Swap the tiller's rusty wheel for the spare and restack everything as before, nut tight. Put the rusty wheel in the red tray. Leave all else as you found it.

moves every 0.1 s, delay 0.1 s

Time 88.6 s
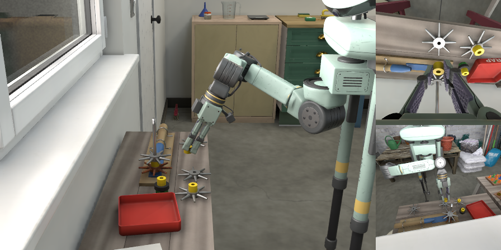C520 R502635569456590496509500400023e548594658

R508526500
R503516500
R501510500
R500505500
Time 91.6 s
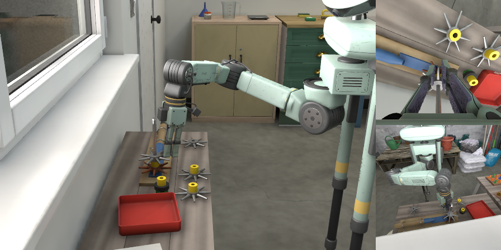C520 R485639571489599495536500407013e538598649

hold
hold
hold
R500500500500500500487
hold
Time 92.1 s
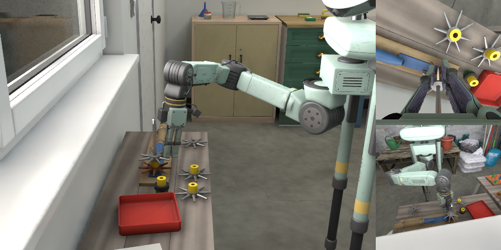C520 R485639571488599495536500407013e538598649

hold
hold
hold
hold
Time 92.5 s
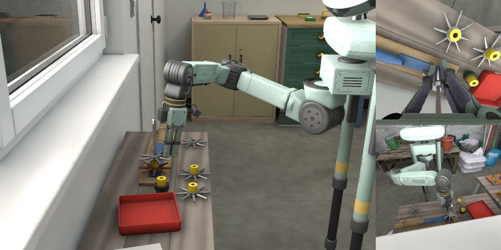C520 R485639571488599495536500407006e538598649

hold
hold
R500496500
R500490500
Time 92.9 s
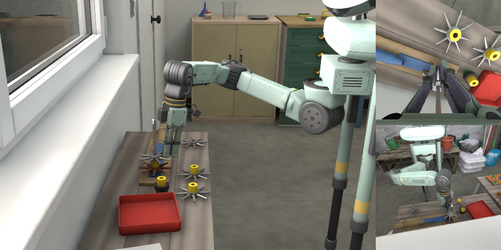C520 R485639571488599495536500407006e538598649

R500481500
R500472500
R500466500
R501466500
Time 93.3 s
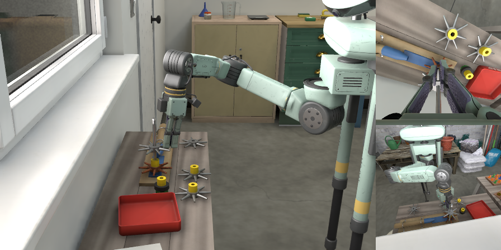C520 R484629571488599495536500407006e538595648

R500466500
R500466500
R500466500
R500467499
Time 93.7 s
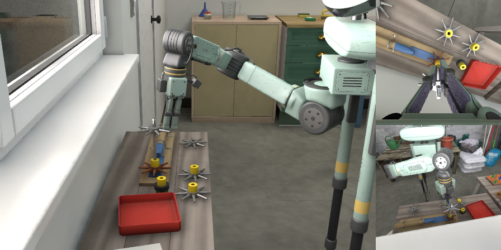C520 R485614571489599495536499407006e538587645

R500471500
R500477500
R504483503
R511487507501501500500
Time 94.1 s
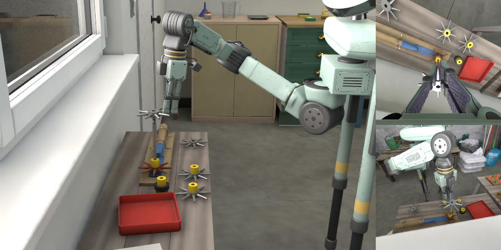C520 R485603571489599495536500407006e539581641

R520495516500503500500
R528507526500506500500
R532520532500508500500
R532530533500509499500e531516538
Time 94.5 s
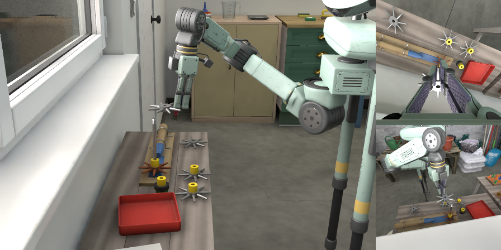C520 R495603580487599496530500405006e545580648

R529537532500509499500e539508536
R526542529500509499500e539509533
R523545526500508499500e532518528
R519549523500506499500e527525525
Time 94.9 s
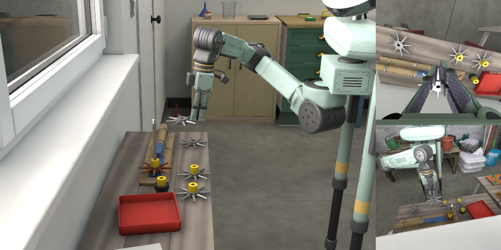C520 R507620593487599498517500401006e561585664

R516552519500505500500
R512551514500504500500
R508547510500503500500
R504538505
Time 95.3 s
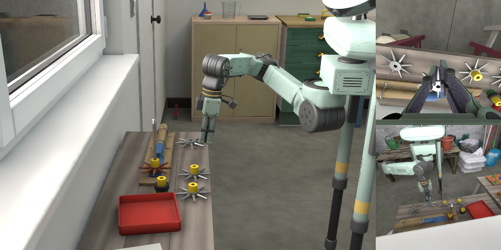C520 R514642600488599499510500400006e571597673

R502527502
R501517501
R501510500
R500505499
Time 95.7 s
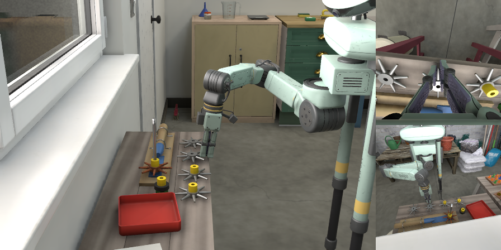C520 R514653601488599499509500400006e573604675

hold
R500500500
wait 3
R500500500500500500510
R500500500500500500507
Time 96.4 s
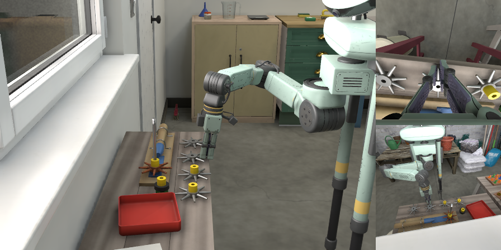C520 R514654601488599499509500400006e573605675

hold
hold
R500497500
R500491500
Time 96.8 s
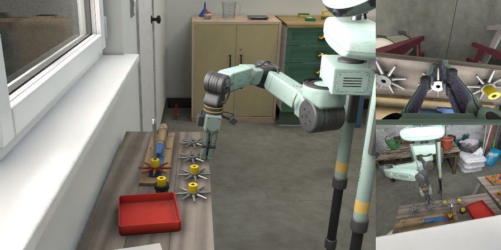C520 R514654601488599499509500400013e573605675

R497486496500500501500
R491483488499500503500
R482481478499500506523
R474480468499500509500
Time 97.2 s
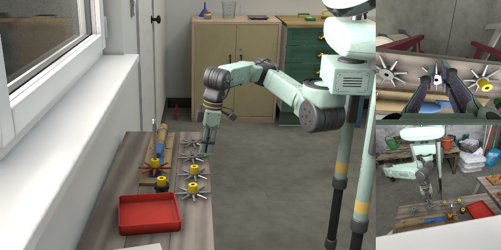C520 R513649599486599499509500400013e571602674

R468481462499500511500
R465483459499500512500
R464487461499500512500
R462490461498500512500
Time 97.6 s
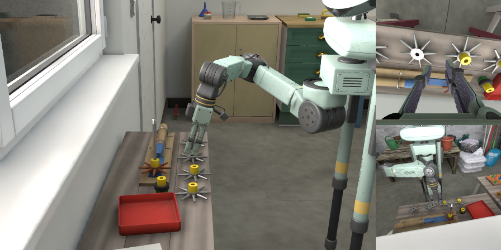C520 R499641583471596498509500400036e557595665

R463495466498500510500
R467501475499500507500
R472506485500500505500
R480509494
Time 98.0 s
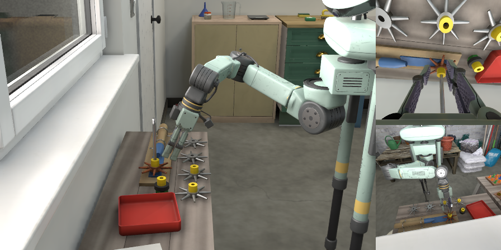C520 R484638569458591496509500400036e544592654

R487509499
R490508500
R492505500
R496503500
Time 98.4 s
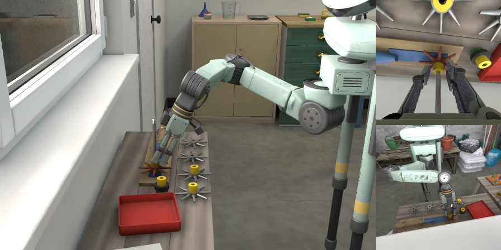C520 R477642567456590496509500400036e541594651

R498501500
hold
hold
hold
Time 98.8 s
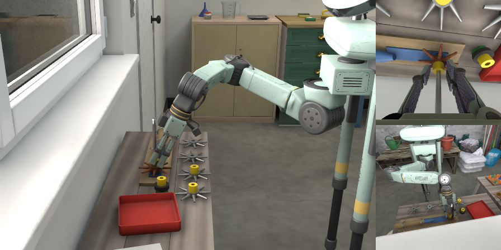C520 R475642567456590496509500400036e541594651

R500500500500500500481
hold
hold
hold
hold
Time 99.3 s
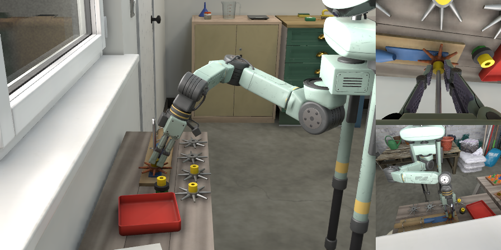C520 R475642567456590496509500400025e541594651

hold
hold
R500500500500500500504
R500496500
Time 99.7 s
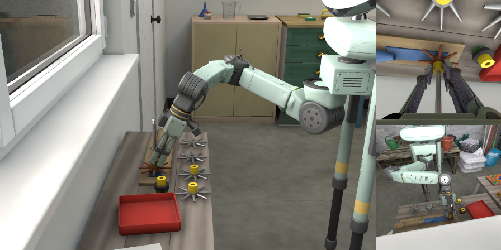C520 R475642567456590496509500400024e541594651

R500489500
R500480500
R500472500
R501466500
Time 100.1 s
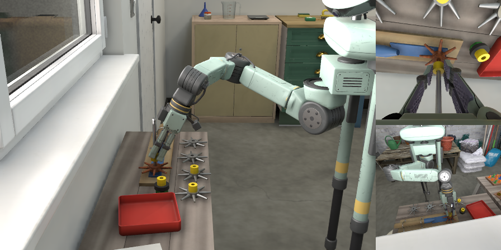C520 R475638567456590496509500400024e541592650

R500464500
R500465500
R500465500
R500465500e501488494
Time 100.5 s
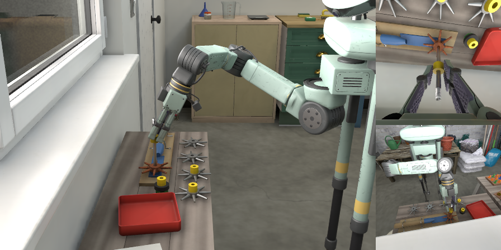C520 R475621567456590496509500400024e542585648

R500465500
R500466500
R500467500
R502475502
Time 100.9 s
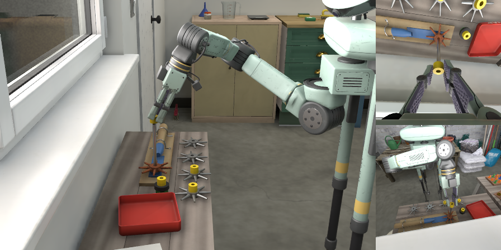C520 R475605567456590496509500400024e543579645

R505486506
R511500514
R517513521
R521524526
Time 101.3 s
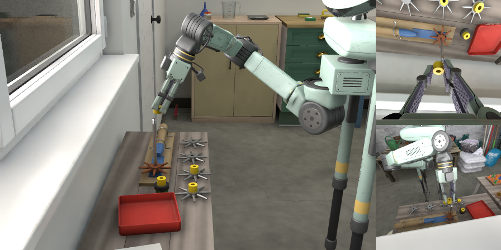C520 R478600570456590497509501400024e546577647

R524532530
R525536530
R526540529
R525541529
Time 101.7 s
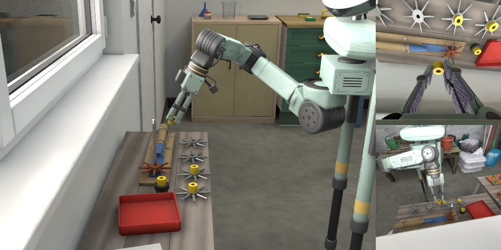C520 R490615584456589496509500400024e556585661

R524541528
R522541526
R520542523
R516539519
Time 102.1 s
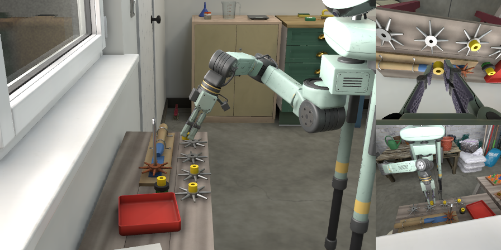C520 R500634595456590496509500400024e569598673

R511533513e518525511
R506524507
R503516503
R501510501
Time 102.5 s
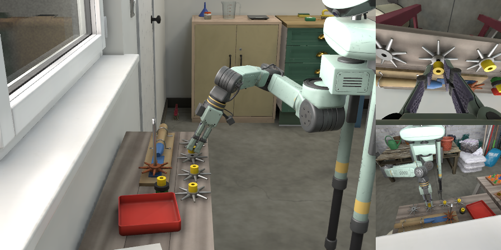C520 R504647600456590496509500400024e578608678

R500505500
R500503500
hold
hold
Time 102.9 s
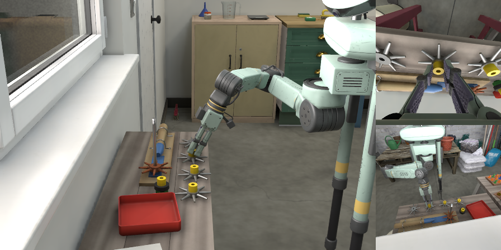C520 R505649600456590496509500400024e579610678

R499500500500500500512
hold
hold
hold
hold
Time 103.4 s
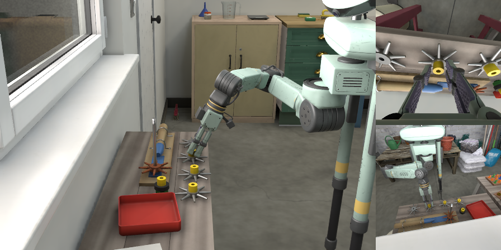C520 R504649600456590496509500400036e578610678

hold
R500496500
R501490500
R498484496500501499500
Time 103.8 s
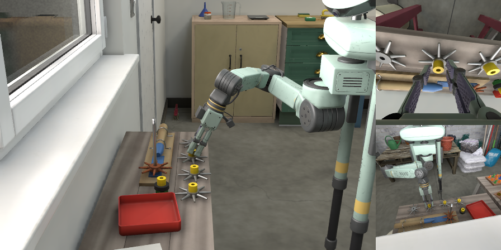C520 R504648600456590496509500400036e578610678

R494480488500501497500
R488482478500502493477
R482488467501503491500
R478494460501504489500
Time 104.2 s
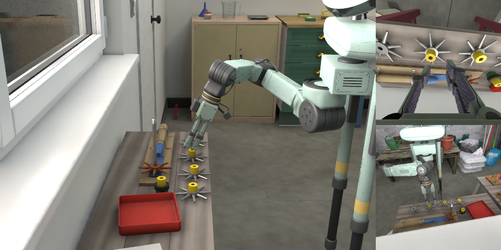C520 R501640594463593497506500400033e570602674

R477499457500504488500
R477503458500504489500
R479507460500504490500
R482510467500504491500
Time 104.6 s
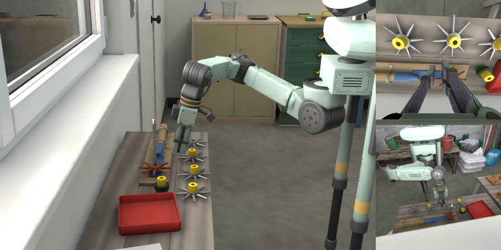C520 R490640575479598500500500400013e547594657

R487512476500503494500
R493513487500501497500
R497513495
R499511500
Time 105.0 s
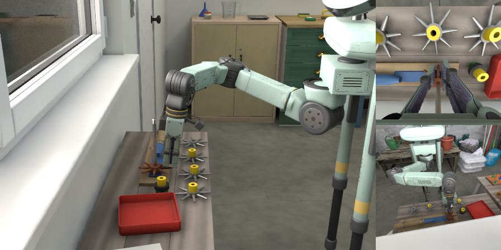C520 R485645566488599501497500400013e535595645

R500506501
R500503500
hold
hold
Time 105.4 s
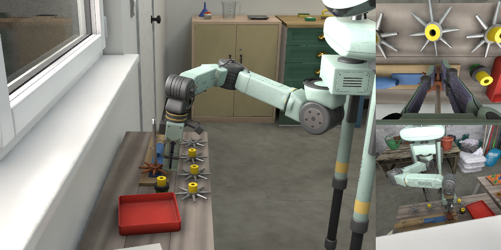C520 R485648566488599501497500400013e535597645

hold
hold
R500500500500500500487
hold
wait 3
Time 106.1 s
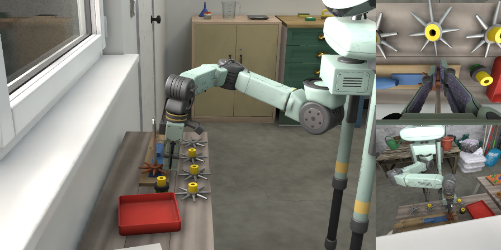C520 R485648566488599501497500400007e535597645

hold
hold
hold
R500496500
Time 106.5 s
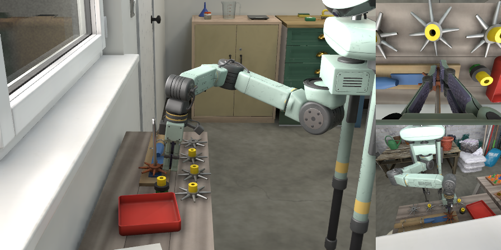C520 R485648566488599501497500400006e535597645

R500489500
R500481500
R501472500
R501467500
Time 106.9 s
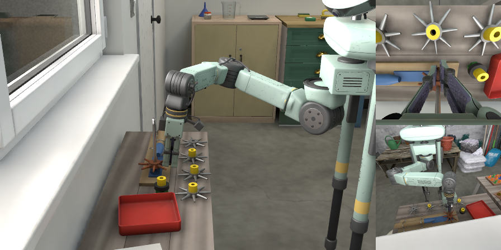C520 R485644566488599500497500400006e535595645

R500465500
R500466500
R500467500
R500466500
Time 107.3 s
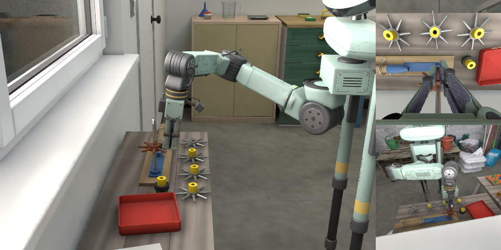C520 R485629566488599500497500400006e537588643

R500466500
R500466500
R500467500
R500469500
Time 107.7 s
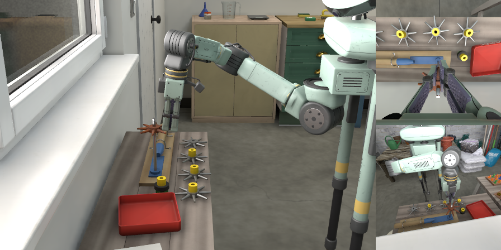C520 R485614566488599500497500400006e537581640

R500473500
R499481496500498500500
R498489490500495500500
R497499480500489500500
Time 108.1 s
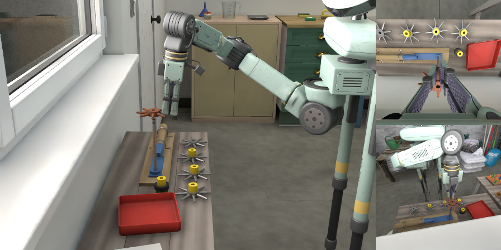C520 R485602566488599500498500400006e538576636

R496507469500483501500
R496514460500478501500
R495519455500476500500
R495523455500475500500
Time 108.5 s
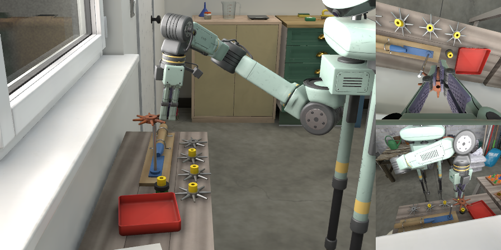C520 R484604553488599498522500402006e532578628

R495526456499475501500
R495528458499476501500
R495531460499478500500
R496535463500480500500
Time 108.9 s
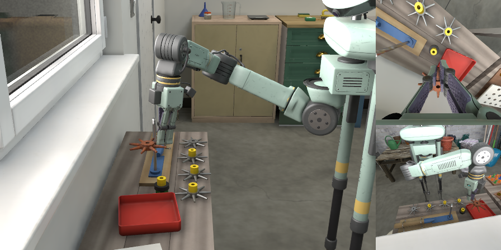C520 R481615534490599493556500417006e524585615

R496538468499482501500
R497539475499486501500
R498537483499490501500
R499529490500494500500
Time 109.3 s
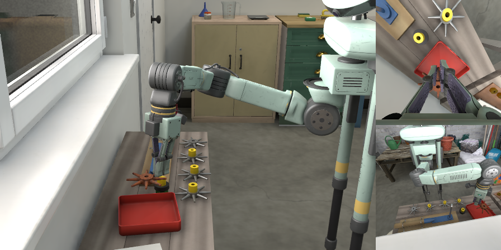C520 R479630521492599491575500434006e519594606

R499521496
R500513498500499500500
R500507500
R500503500
